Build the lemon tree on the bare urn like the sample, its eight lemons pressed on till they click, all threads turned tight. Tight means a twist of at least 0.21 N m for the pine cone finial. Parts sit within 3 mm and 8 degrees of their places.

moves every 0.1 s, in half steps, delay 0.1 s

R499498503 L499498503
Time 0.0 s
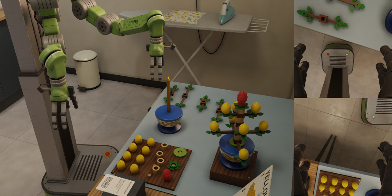C531 R406680512500600500511500599126t518426647i518574647m482574647r482426647e385633585 L500680604500600500489500401126t518574647i518426647m482426647r482574647e439632649

R499494503 L499494503
R498482501e500484500 L496482502e500484500
R496472502e500472500 L496472502e500472500
R497472504e500472500 L496472502e500470500
R497484504e500486500 L497484504
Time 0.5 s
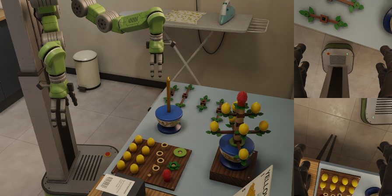C531 R406676512500600500511500599126t518426647i518574647m482574647r482426647e385630585 L500675604500600500489500401126t518574647i518426647m482426647r482574647e439629649

hold
hold
hold
hold
hold
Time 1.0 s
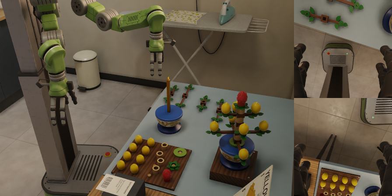C531 R406675512500600500511500599126t518426647i518574647m482574647r482426647e385628585 L500674604500600500489500401126t518574647i518426647m482426647r482574647e439627649

hold
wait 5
R512506498500486500500t500502500i500499500m500499500r500501500 L493504526500490500500t500498500i500502500m500502500r500498500
R527512495500470500500t500507500i500493500m500493500r500507500 L490510550500480500500t500493500i500507500m500507500r500493500
R533514494499464498500t500512500i500488500m500488500r500512500 L489514562500476500500t500488500i500512500m500512500r500488500
R533514494499464498500t500511500i500489500m500489500r500511500 L488514565500476500500t500489500i500511500m500511500r500489500
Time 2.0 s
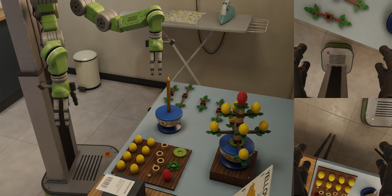C531 R409676511500600500500500600126t518429647i518571647m482571647r482429647e386628583 L499676609500600500496500400126t518571647i518429647m482429647r482571647e437629652

R535514493499462498500t500508499i500490499m500490499r500510499 L489512566500476500500t500492500i500511500m500511500r500489500
R536516491500462500500t500505500i500489500m500489500r500511500 L488512565500476500500t500494500i500511500m500511500r500489500
R536516491498462501500t500505500i500489500m500489500r500511500 L487514563500476500500t500495500i500511500m500511500r500489500
R537514492497462499500t500506500i500488500m500488500r500512500 L487514563500476500500t500495500i500511500m500511500r500489500
R536514495499464498500t500507500i500489500m500489500r500511500 L490514564500476500500t500493500i500511496m500511496r500489496
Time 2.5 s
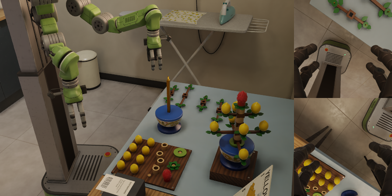C531 R419681509499600500465500594093t518443647i518552647m482552647r482448647e388630578 L497679626500600499519499402093t518556647i518448647m482448647r482552647e431635662

R534512496499464498500t500508500i500489500m500489500r500511500 L488514565501476502500t500492500i500511492m500511492r500489492
R536512500499462498500t500508500i500490500m500490500r500510500 L488514565503476501500t500491500i500512486m500512486r500488486
R535512502499462498500t500509500i500495500m500495500r500505500 L488514565502474499500t500491496i500512488m500512488r500488488
R533512503499464498500t500509500i500496500m500496500r500504500 L487514563500474500500t500491492i500511492m500511492r500489492
R532510506500464500500t500509500 L487514563500476500500t500491489i500503497m500503497r500497497
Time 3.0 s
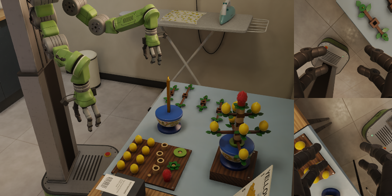C531 R429685508500600500435500576066t518456647i518537647m482537647r482463647e391630574 L494683643500600500541500409060t518544646i518467634m482467634r482533634e424640670

R533508508500462500500t500507499i500485497m500485497r500515497 L490514564501476502500t500489488i500502499m500502499r500498499
R532508510499462498500t500501500i500499500m500499500r500501500 L490514564501476502500t500490492i500503500m500502500r500497500
R532508515499462498500t500501500 L487514563502476499500t500492496i500503500m500503500r500497500
R532508517499464498500 L487514563502476499500t500500503i500509497m500509497r500491497
R530506518500464500500i500503500m500503500r500497500 L487514563500476500500t500506502i500501500m500501500r500499500
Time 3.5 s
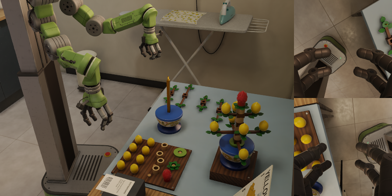C531 R439688510500600500412500548052t518464646i518532646m482532646r482468646e393630572 L492687660500600500561500421038t518528631i518474631m482473631r482526631e418643676

R529504521500462500500 L487514563500476500500t500500498
R528504524499462498500 L490512564502476499500t500490494i500504498m500504498r500496498
R527504526501464497500 L488514565503476501500t500482492i500517492m500517492r500483492
R527502531502464499500 L487514563500476500500t500499500i500498501m500498501r500502501
R528500533500462500500 L489514562500476500500i500492503r500508503
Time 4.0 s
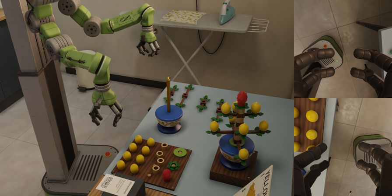C531 R447690515500600500401500515054t518465646i518535647m482535647r482465647e395630572 L489691677500600500578500437022t518520628i518482627m482482627r482518627e413645680

R526502534500462500500e503492505 L489514562502476499500
R526502534500464500500e503490505 L487512563502476499500
R526502534499464498500 L487512563500474500500
R526502534501462497500 L487514563501474502500
R525500535502462499500 L489514562503476501500
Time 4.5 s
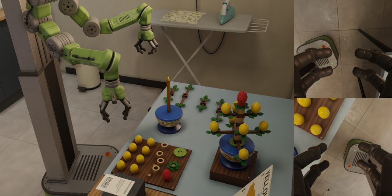C531 R455690524500600500402500479054t518465646i518535647m482535647r482465647e396629574 L486695694500600499590499457035t518526631i518475630m482475631r482525630e411646683

R526500536500464500500 L489512562502476499500
R525502536500464500500 L489514562500476500500
R525502536502462499500 L488514560500476500500
R525502536502462499500 L489510553502480499500
R525500535500464500500 L490508541502484499500
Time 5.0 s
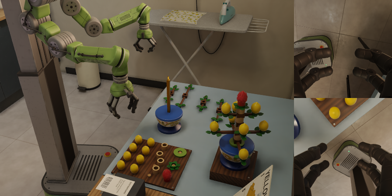C531 R463691534500600500416500446054t518465646i518535647m482535647r482465647e398628575 L484699711500600499598500479035t518526631i518475630m482475631r482525630e412647686

R525500535499464498500 L494504523
R525502536501462497500
R524502537502462499500 L498498501
R524502537500462500500
R524502537500464500500 L497498499500498500500
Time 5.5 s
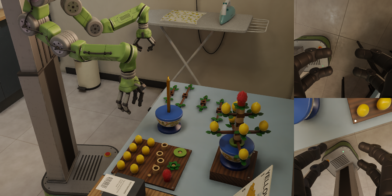C531 R470692544500600500440500420054t518465646i518535647m482535647r482465647e400628576 L483701717500600500599500486035t518526631i518475630m482475631r482525630e412648687

R522502538502464499500
R519500533502468499500 L500500500500500500500
R514500527502474499500
R508500516500484500500
L497498499
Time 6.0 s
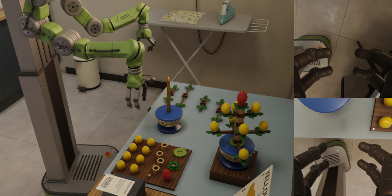C531 R476692553500600500467500406054t518465646i518535647m482535647r482465647e403627577 L483701717500600500599500486035t518526631i518475630m482475631r482525630e412647687

hold
hold
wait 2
R497498499 L497498499
R496498500
hold
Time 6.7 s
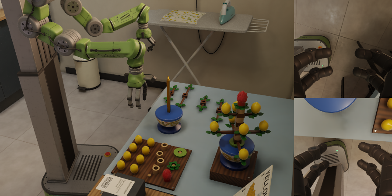C531 R477692554499600500470500405054t518465646i518535647m482535647r482465647e403627577 L483701717500600500599500486035t518526631i518475630m482475631r482525630e412647687

hold
hold
B503498497
L498498501 B511492489
B522483477
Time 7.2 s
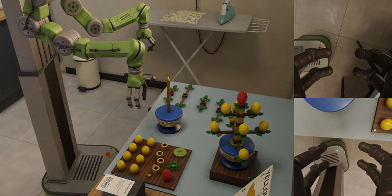C531 R476692553500600500469500405054t518465646i518535647m482535647r482465647e403627577 L484701716500600500599500486035t518526631i518475630m482475631r482525630e412648687

B532474466
R508508486 B540468458
B545463452
B547462450
B545463452
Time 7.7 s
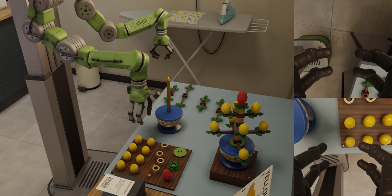C531 R481693519499600500455500411054t518465646i518535647m482535647r482465647e411627556 L513701679500600500596500471035t518526631i518475630m482475631r482525630e435647665

B541467457
B533473464
B524481474
R495494507499500499500 B513490486
hold
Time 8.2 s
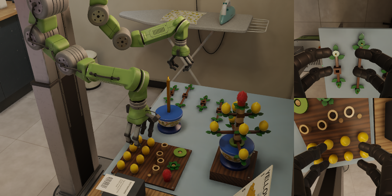C531 R481693487500600501444500417054t518465646i518535647m482535647r482465647e416627533 L533700642500600500591500459035t518526631i518475630m482475631r482525630e456647636

hold
hold
hold
hold
hold
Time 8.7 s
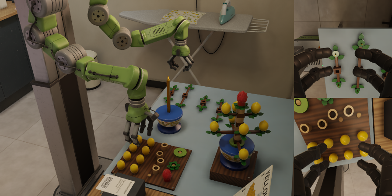C531 R480692489500600500444500417054t518465646i518535647m482535647r482465647e417627531 L533701644500600499591500459035t518526631i518475630m482475631r482525630e457647634

hold
hold
hold
hold
R518504507492498489500 L514520489500498500500
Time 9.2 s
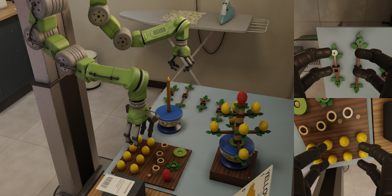C531 R481692488500600500444500417054t518465646i518535647m482535647r482465647e417627531 L533700642500600500591500459035t518526631i518475630m482475631r482525630e457647634

R538512511485498476500 L533544477500494500500
R545516515482496470500 L543556470500492500500
R546514516481496469500 L543558470500494500500
R545514518481496466500 L530552477500496497500
R545514518481496466500 L514540486
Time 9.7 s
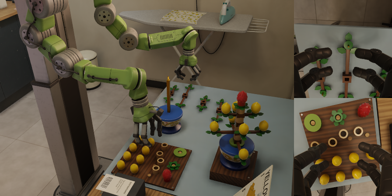C531 R492696491522597486446500416054t518465646i518535647m482535647r482465647e411632536 L543713636499600500593501463035t518526631i518475630m482475631r482525630e465648634

R543514519481498466500 L503522494499498499500
R543516519481498466500
R544518516481496466500
R546518516481496466500
R546516516481496466500
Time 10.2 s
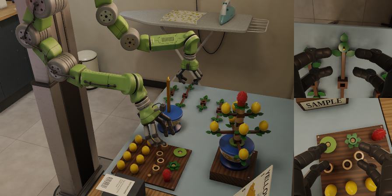C531 R505700495550582471449501414054t518465646i518535647m482535647r482465647e403639541 L544717635500600500593500464035t518526631i518475630m482475631r482525630e467648633

R545518518479496467500
R541520516479496467500
R538520516482496467500
R529524513488496476500
R521526510492498486500
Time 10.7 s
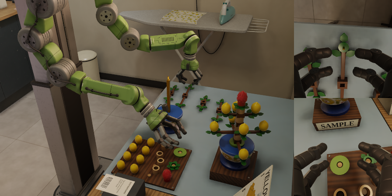C531 R517705499571559461451500413054t518465646i518535647m482535647r482465647e401646542 L544717635500600500593500464035t518526631i518475630m482475631r482525630e467648633

R511518506496498493500
hold
hold
hold
hold
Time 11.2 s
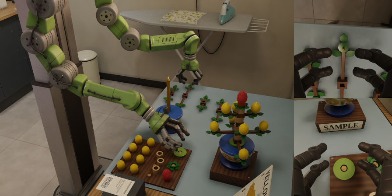C531 R520708500574555460452500412054t518465646i518535647m482535647r482465647e403648541 L544717635500600500593500464035t518526631i518475630m482475631r482525630e467648633

R500520497
R503542494
R503546497
R501536499t500503500i500497500m500497500r500503500
R497522500t500505500i500495500m500495500r500505500
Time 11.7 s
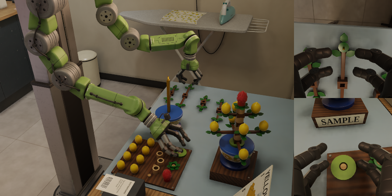C531 R521716499574555460452500412054t518465646i518535647m482535647r482465647e406650541 L544717635500600500593500464035t518526631i518475630m482475631r482525630e467648633

Rt500505500i500495500m500495500r500505500
R496502501t500505500i500495500m500501500r500501500
R497502500t500505500i500495500m500501500r500499500
Rt500501499i500497499m500496499r500504499
Rt500501499i500497499m500493499r500506499
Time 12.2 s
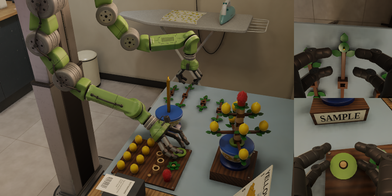C531 R520717499574554460452500412039t518473646i518528647m482534647r482467647e406650540 L544717635500600500593500464035t518526631i518475630m482475631r482525630e467648633

Rt500502499i500496499m500492499r500508499
R497498500
R497486500t500502500m500493499
R499472499
R500458500
R499456501
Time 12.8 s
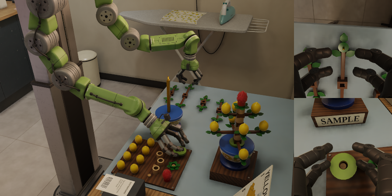C531 R520714499574555460452500412033t518475646i518524645m482533646r482468646e406650541 L544717635500600500593500464035t518526631i518475630m482475631r482525630e467648633

R499470501
hold
hold
hold
hold
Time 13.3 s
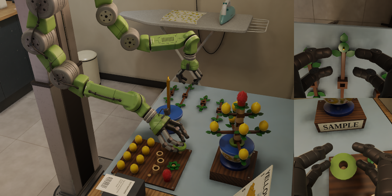C531 R521709499574555460452500412033t518475646i518524645m482533646r482468646e404648541 L544717635500600500593500464035t518526631i518475630m482475631r482525630e467648633

hold
R497498497
hold
hold
hold
R500472514500498497500
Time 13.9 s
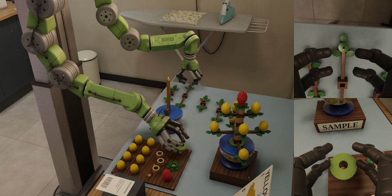C531 R521709498574555460452500412033t518475646i518524645m482533646r482468646e404648541 L544717635500600500593500464035t518526631i518475630m482475631r482525630e467648633

R499444531500494497500
R499426542500492500500
R499416548500492500500
R501410550500490500500
R500410550500490500500
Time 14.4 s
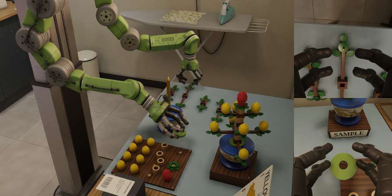C531 R521694507576554464457500410033t518475646i518524645m482533646r482468647e399645542 L544717635500600500593500464035t518526631i518475630m482475631r482525630e467648633

R502410548500490500500
R502410548500490500500
R500410550500490500500
R499410551500490500500
R500412555501488499500
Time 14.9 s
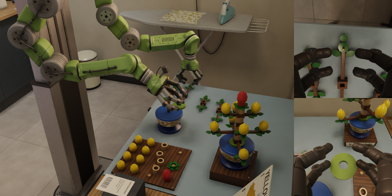C531 R522670521579554471465500406033t518475646i518524645m482533646r482468647e395639542 L544717635500600500593500464035t518526631i518475630m482475631r482525630e467648633

R500416558501488499500
R502428568500490500500
R503444575500492500500
R502466568500492500500
R500486555500494500500
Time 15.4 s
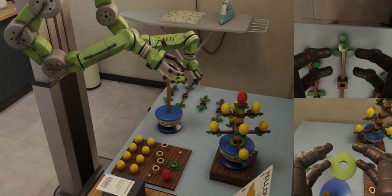C531 R522650538581554478474500403033t518475646i518524645m482533646r482468647e397635541 L544717635500600500593500464035t518526631i518475630m482475631r482525630e467648633

R499496531
hold
hold
hold
hold
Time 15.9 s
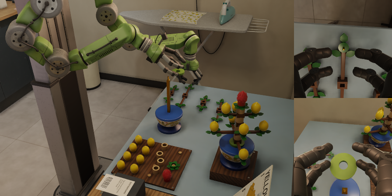C531 R523648546582554480477500403033t518475646i518524645m482533646r482468647e399634541 L544717635500600500593500464035t518526631i518475630m482475631r482525630e467648633

R476504504501498501500
R457510508
R450514509
R455514508
R470522504e478512491 Le500498500
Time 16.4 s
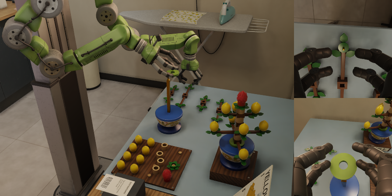C531 R516650547582555481478500403033t518475646i518524645m482533646r482468647e393634539 L544718635500600500593500464035t518526631i518475630m482475631r482525630e467648633

R489530503
R499532501
R500536500
R497550500
R496566499
